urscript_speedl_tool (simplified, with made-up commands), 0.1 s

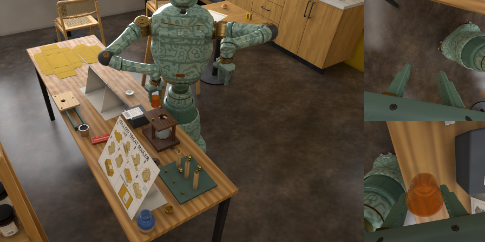R -120 1188 1600, 0 100 0, -82 -1 -57, 57. L 268 951 1473, 1 100 0, -53 1 85, 49. Base. Camera 1292, 3 65 76, 100 -4 0

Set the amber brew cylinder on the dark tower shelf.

right: speedl(in_tool([0.000, 0.000, 0.000, 0.00, 0.00, 0.00]), a=5)
right: rq_move(136)
left: speedl(in_tool([0.000, 0.000, 0.000, 0.00, 0.00, 0.00]), a=5)
left: rq_move(142)
set_base([0.103, 0.075, 0.16])
